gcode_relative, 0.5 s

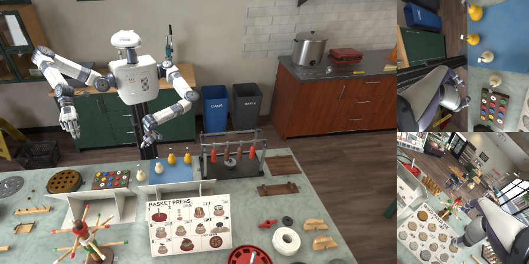R 499 -418 531, 26 -3 -97, 96 -8 26, 78, tips 15 0 125, 24 93 126, 7 93 126, -10 40 66, -21 39 60. L 433 -98 257, -9 -65 -75, 50 -68 53, 17, tips 15 -25 124, 16 -69 125, 6 -43 75, -10 -40 66, -21 -39 60. Base. Camera 1631 -268 1274, -71 33 -62, 44 90 -3

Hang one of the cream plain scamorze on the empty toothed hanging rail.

T2 G91 G1 X5.6 Y2.3 Z-22.8 A13.2 B-6.1 C-14.8 S16.9
